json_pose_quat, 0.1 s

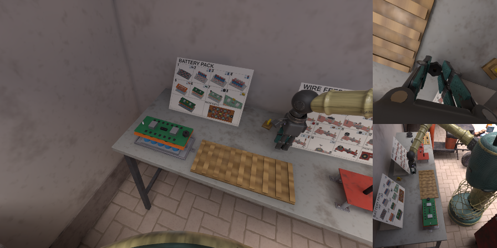R 728 -294 61, 0 0 -100, 100 -3 0, 27. Base. Camera 132 16 667, 71 16 -69, 21 -98 0
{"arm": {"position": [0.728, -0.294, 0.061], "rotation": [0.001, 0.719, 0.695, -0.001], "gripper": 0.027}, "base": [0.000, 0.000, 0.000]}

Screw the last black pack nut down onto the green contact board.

{"arm": {"position": [0.728, -0.284, 0.117], "rotation": [0.001, 0.704, 0.711, 0.000], "gripper": 0.010}}
